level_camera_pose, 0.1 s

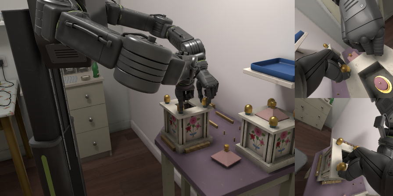R 96 379 833, 0 100 -2, 13 2 99, 9, tips 11 25 103, 13 56 105, 6 37 60, -8 34 53, -18 33 48. L 189 381 876, -1 100 2, -47 -3 88, 8, tips 13 -26 104, 13 -56 105, 5 -36 60, -8 -34 54, -18 -33 49. Base. Camera 555, -2 37 93, 100 6 0
R524595458500600498513502599009t500500500i500500500m500500500r500500500l500500500 L547595469499600502453497588008t500500500i500500500m500500500r500500500l500500500 B500500500

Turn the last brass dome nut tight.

R524595458500600500565500576000t504517494i503480493m500500498l501500500 L548595469500600501507499600000t501485495i503521493m500500498r500500499l501500500
